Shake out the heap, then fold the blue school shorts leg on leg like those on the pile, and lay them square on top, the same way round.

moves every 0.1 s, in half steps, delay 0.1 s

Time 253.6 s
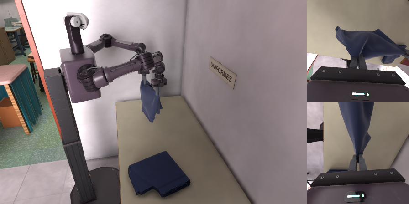C532 R505681570492600502586506551007e485590501 L478681616505595468552471420004e402598650

R522492460495478503500 L482490437494476507500
R521492462496476501500 L484492437492476506500
R520492464496476501500 L486494438493476504500
R520494464496478501500 L484494437493476504500e499508502
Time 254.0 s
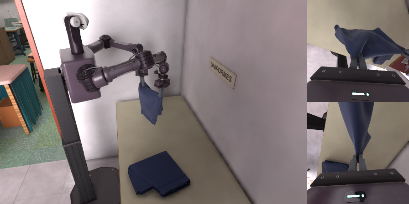C532 R510679562489599498575510566007e485588499 L475679603506593464567470432004e400601651

R520494464496478501500 L485494436491476504500
R520494464496476501500 L485494436491476504500
R518494466496476501500e491486516 L485494436492476506500
R517494468494478500500e491488516 L487494434492478506500
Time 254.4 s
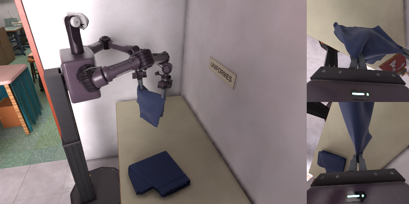C532 R515678555488599492560513579006e484585499 L472677587512591460580467450004e399604651

R517494468494478500500 L487496434493478504500
R516496467496476501500 L487498434493476504500
R513496468496476501500 L488498432491476504500
R511494468494478498500 L490496433491478504500
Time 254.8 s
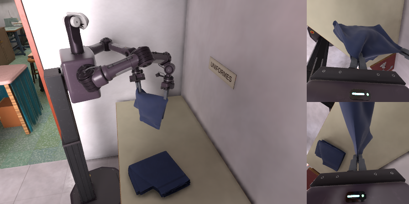C532 R518677549489599487546516587005e483583500 L470677574516589457588467465004e401607651

R511494470494478498490 L492496433491478502500
R511496470496478499500 L492498431491476502500
R510496472496476499500 L492498431491476502500e530510481
R510494472494476498500 L492496431492478500500
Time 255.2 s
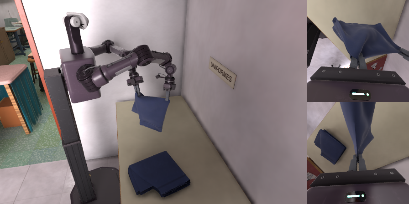C532 R521676543491598482530520593005e483581499 L470676560523586455593467484004e406611648

R507494475494478498500 L493496429492478500500
R507496475497478497500 L493498429492478500500
R507496475497476497500 L495498430492478500500
R507496475496476499500 L497498431491478502500
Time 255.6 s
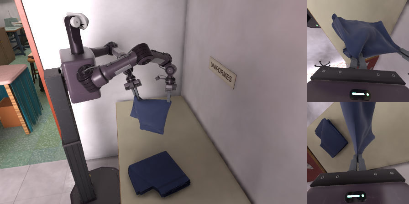C532 R523676537494597478514523596004e482579498 L469676545532583454594466503004e413613642

R507498475496476499500 L499498431490478499500
R507498475495476496500 L499498431490478499500
R505496476495478496500 L499498431492476498500e546506447
R504496478497478497500 L501498432492478498500
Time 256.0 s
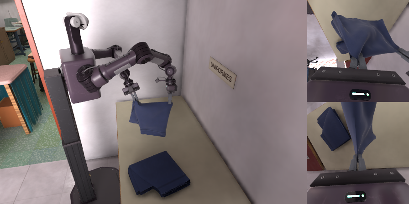C532 R524676531500596473494527596004e481576495 L470675529541579455591467525004e425617630

R503498476497476497500 L501498432492478498500
R501498475497476495500 L501498432493478496500
R500496477497478495500 L500500434493478496500
R498496479497478497500e502500484 L502500434493478496500
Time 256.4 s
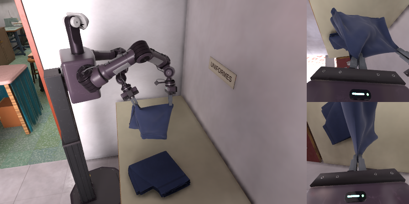C532 R525676526505596472480529594004e481574492 L472675516550576459585466540004e432619619

R495498480497476497500 L502498432493478496500
R495498480497476497500 L502498434493478496500
R495496482497478497500e502500480 L503498438493478496500e517508424
R494496484497482495500e507510475 L503498445493482496500e511506430
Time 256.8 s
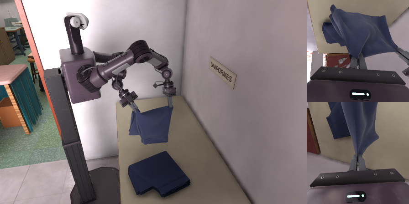C532 R524675520511595470463532587004e480572485 L474675500560572465574466558004e439622597

R495498488497484495500 L500500454494486498500e506508443
R496500493499488498500 L499500466496490499500
L497498482496494499500
L493498496498498499500
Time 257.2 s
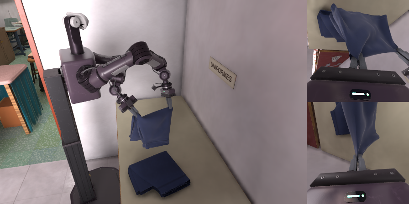C532 R524676516515594470456534583004e481573482 L476675492564570469567467566004e440623588

R498496508501498498500 L492498500
hold
hold
hold
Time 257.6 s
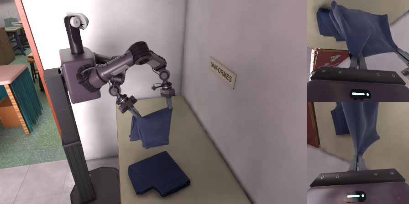C532 R524676516516594470455534582004e480573482 L476675491565569469566468568004e440623587

hold
hold
hold
hold
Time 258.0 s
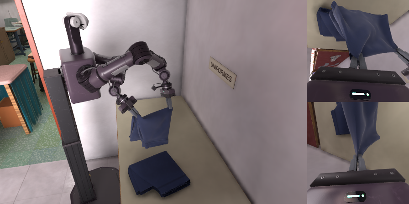C532 R524676516516594470455534583004e480573481 L476675491565570469566468568004e440623587

hold
hold
hold
hold
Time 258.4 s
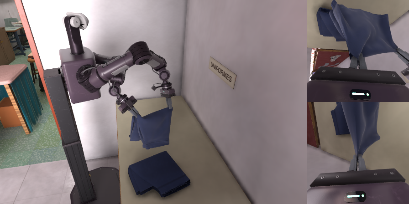C532 R524676516516594470455534583004e480573481 L476675491565569469566468568004e440623587

hold
hold
hold
hold
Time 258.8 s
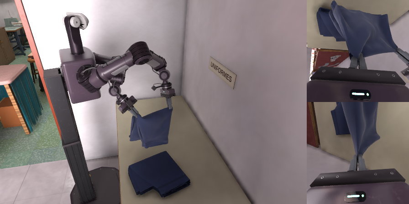C532 R524676516516594470455534583004e480573481 L476675491565569469566468568004e440623587

hold
hold
hold
hold
